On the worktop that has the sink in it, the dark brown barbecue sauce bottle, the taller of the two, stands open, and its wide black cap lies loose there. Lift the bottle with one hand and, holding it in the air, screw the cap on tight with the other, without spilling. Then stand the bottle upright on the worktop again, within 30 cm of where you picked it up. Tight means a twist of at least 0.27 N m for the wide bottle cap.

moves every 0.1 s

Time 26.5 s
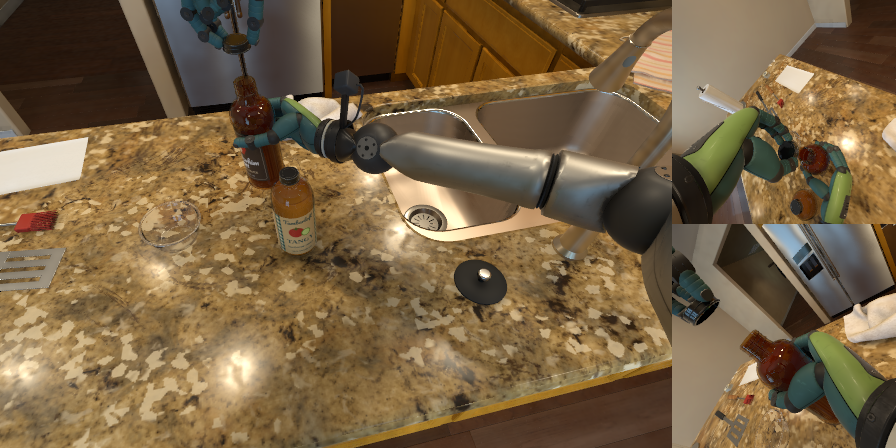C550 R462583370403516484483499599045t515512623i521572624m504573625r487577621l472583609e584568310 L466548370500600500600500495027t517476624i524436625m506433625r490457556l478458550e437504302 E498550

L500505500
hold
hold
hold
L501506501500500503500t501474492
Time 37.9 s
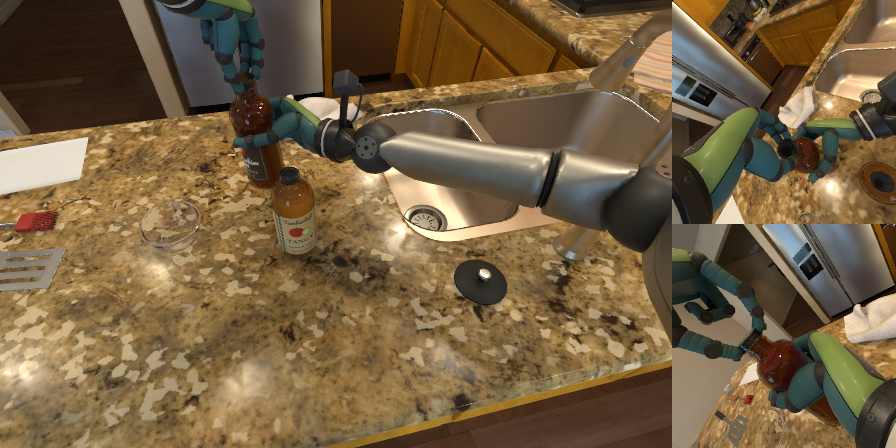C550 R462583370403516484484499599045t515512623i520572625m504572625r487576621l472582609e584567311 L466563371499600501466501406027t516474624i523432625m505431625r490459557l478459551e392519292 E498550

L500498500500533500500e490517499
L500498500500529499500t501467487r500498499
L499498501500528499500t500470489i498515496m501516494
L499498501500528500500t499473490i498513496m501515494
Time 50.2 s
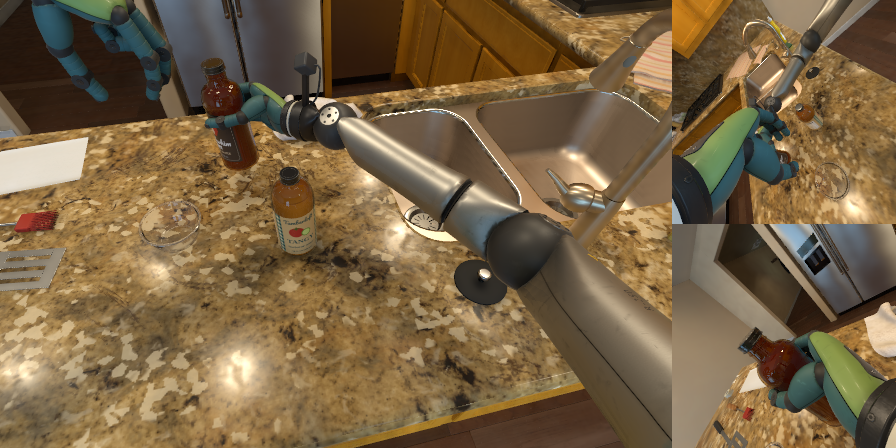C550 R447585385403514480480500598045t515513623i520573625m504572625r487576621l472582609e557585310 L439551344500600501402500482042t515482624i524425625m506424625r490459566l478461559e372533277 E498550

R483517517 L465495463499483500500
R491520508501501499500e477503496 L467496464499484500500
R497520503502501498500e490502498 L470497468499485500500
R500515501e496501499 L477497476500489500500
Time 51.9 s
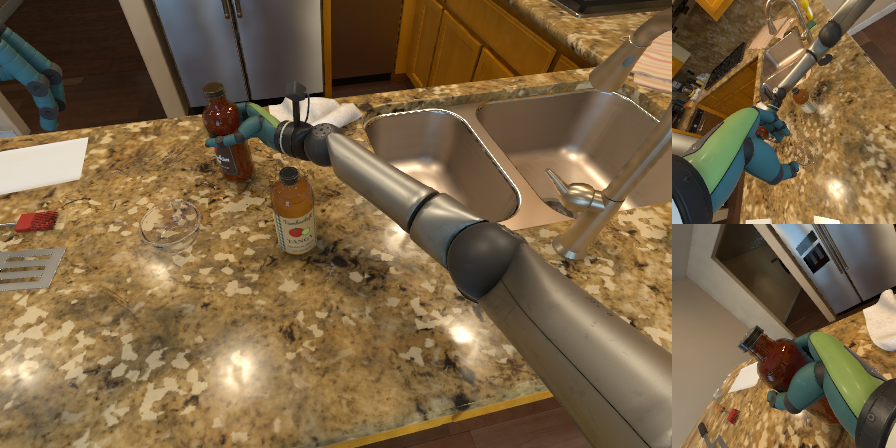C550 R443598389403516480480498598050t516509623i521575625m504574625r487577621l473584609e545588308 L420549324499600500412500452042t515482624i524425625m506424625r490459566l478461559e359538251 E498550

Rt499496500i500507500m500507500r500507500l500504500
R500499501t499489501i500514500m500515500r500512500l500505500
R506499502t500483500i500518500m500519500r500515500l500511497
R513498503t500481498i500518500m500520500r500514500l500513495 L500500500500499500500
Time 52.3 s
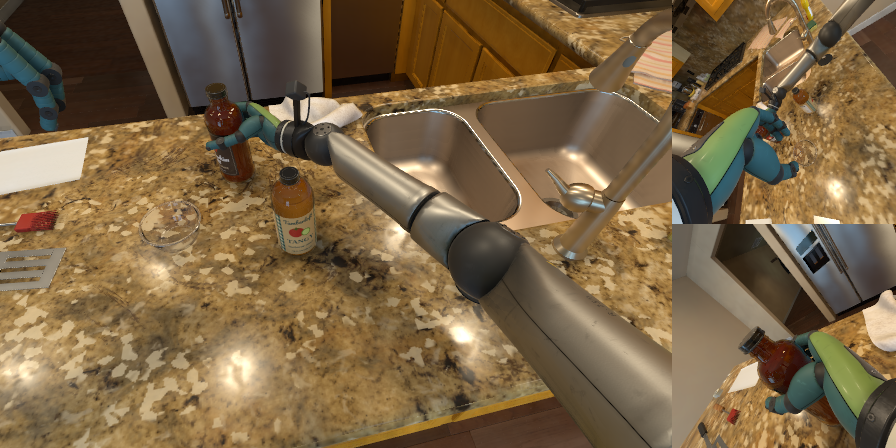C550 R444597390403516481480498598075t515498624i521589625m504588625r487590622l472592608e546587308 L420549324499600500412500452042t515482624i524425625m506424625r490459566l478461559e359538251 E498550

R521497504t500488499i500511501m500515500r500513500l500511495
R526495505t500497500
R529494506t500503502i500503500r500505500
R529492506
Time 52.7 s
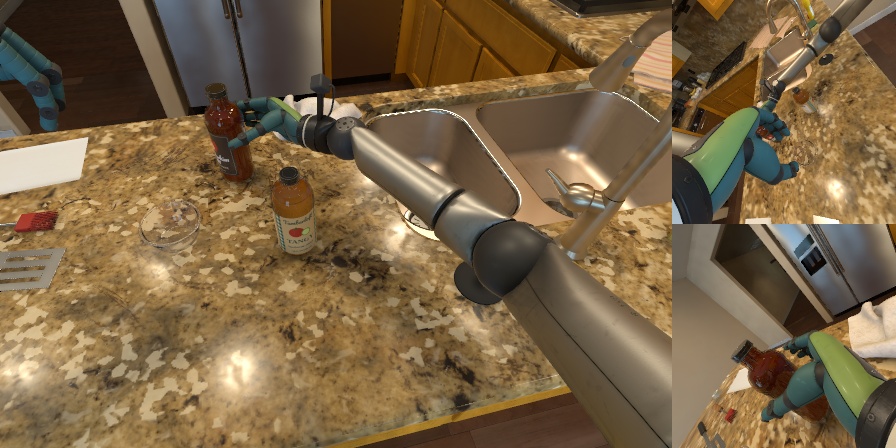C550 R454596392403516481480498598096t515489623i521601626m504603625r487602622l472603603e555588308 L420549324499600500413500451042t515482624i524425625m506424625r490459566l478461559e359538250 E498550

R527486506
R525479506
R520473505e522483506
R516470503
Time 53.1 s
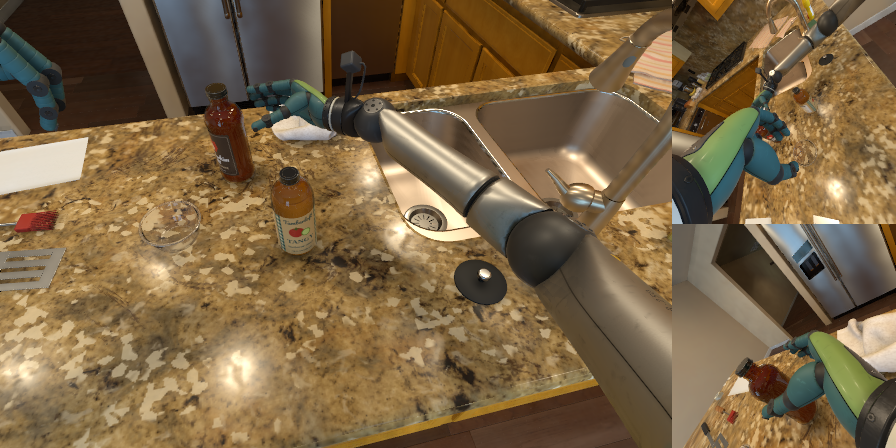C550 R465587394403516481480498598096t515490624i521602626m504603625r487603622l472603603e565583310 L420549324500600500413500451042t515482624i524425625m506424625r490459566l478461559e359538250 E498550

R511474502
R507481502
R503490501
hold
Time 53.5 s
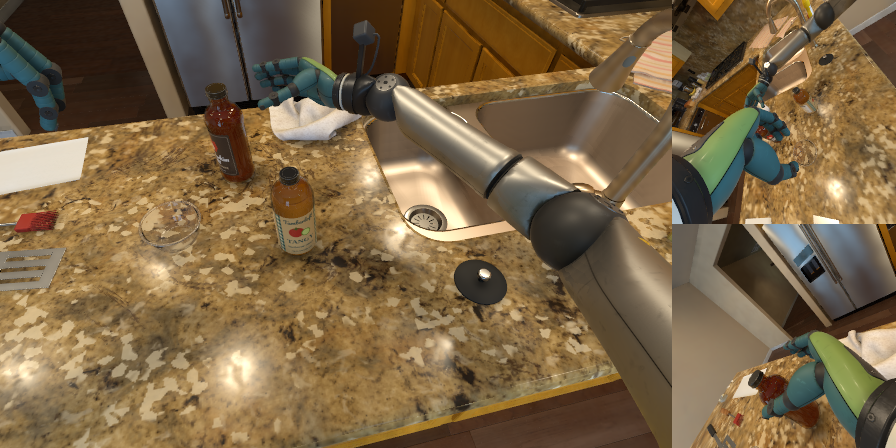C550 R469578395403516481480498598096t515490624i521602626m504603625r487603622l472603603e569578311 L420549324499600500413500451042t515482624i524425625m506424625r490459566l478461559e359538250 E498550

hold
hold
hold
hold
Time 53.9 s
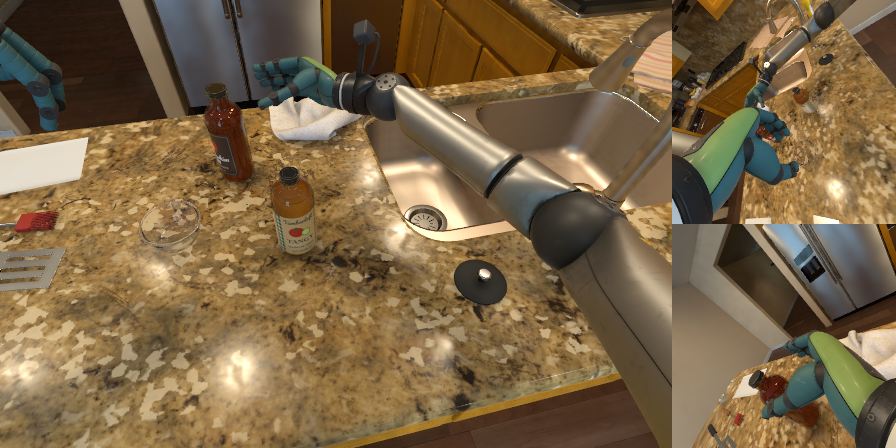C550 R468578395403516480480498598096t515490624i521602626m504603625r487603622l472603603e569578311 L420549324499600500413500451042t515482624i524425625m506424625r490459566l478461559e359538250 E498550

hold
hold
hold
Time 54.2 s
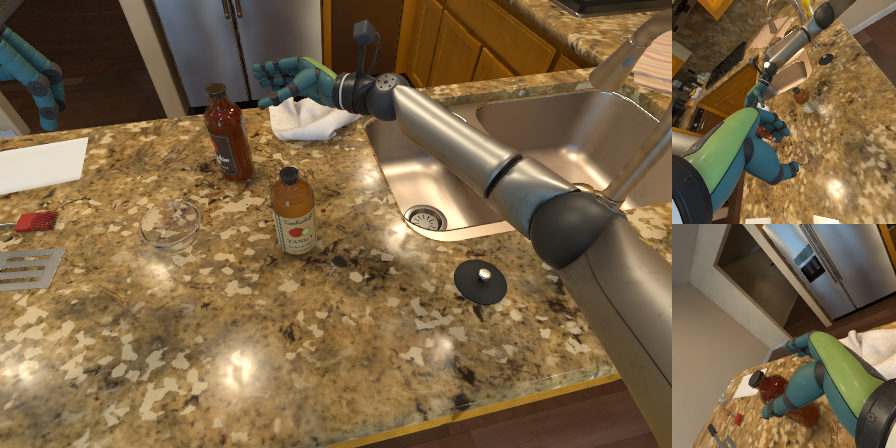C550 R468578395403516480480498598096t515490624i521602626m504603625r487603622l472603603e569578311 L420549324499600500413500451042t515482624i524425625m506424625r490459566l478461559e359538250 E498550

hold
hold
hold
hold
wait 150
done
